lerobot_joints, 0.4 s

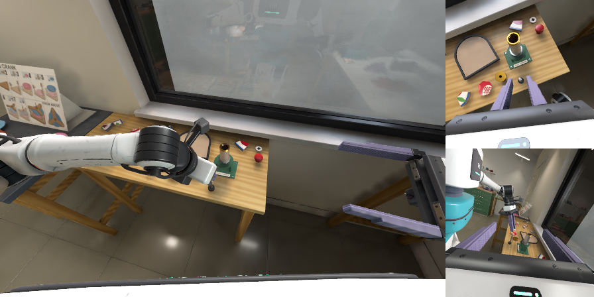R joints -24 31 48 123 -50 89 -71, 299 -264 1065, 34 94 -7, 93 -33 19, 128. L joints 75 33 -83 129 -124 86 64, 403 42 913, 37 -21 -90, -49 -87 0, 38. Torso joints 361. Base. Camera 148 -2 1327, 66 -2 -75, -3 -100 0
{"right_j1.pos": -23.6, "right_j2.pos": 31.4, "right_j3.pos": 48.2, "right_j4.pos": 123.2, "right_j5.pos": -49.7, "right_j6.pos": 88.9, "right_j7.pos": -70.5, "right_grip.pos": 100, "left_j1.pos": 74.6, "left_j2.pos": 33.5, "left_j3.pos": -83.3, "left_j4.pos": 129.3, "left_j5.pos": -123.9, "left_j6.pos": 85.6, "left_j7.pos": 64.4, "left_grip.pos": 29, "t1.pos": 360.7, "forward.pos": 0.0, "left.pos": 0.0, "turn_left.pos": 0.0}

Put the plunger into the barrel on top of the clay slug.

{"right_j1.pos": -23.7, "right_j2.pos": 31.4, "right_j3.pos": 48.2, "right_j4.pos": 123.3, "right_j5.pos": -49.7, "right_j6.pos": 88.9, "right_j7.pos": -70.5, "right_grip.pos": 100, "left_j1.pos": 72.9, "left_j2.pos": 34.1, "left_j3.pos": -84.7, "left_j4.pos": 129.8, "left_j5.pos": -125.9, "left_j6.pos": 84.9, "left_j7.pos": 64.8, "left_grip.pos": 29, "t1.pos": 360.7, "forward.pos": -0.1, "left.pos": 0.0, "turn_left.pos": 0.0}
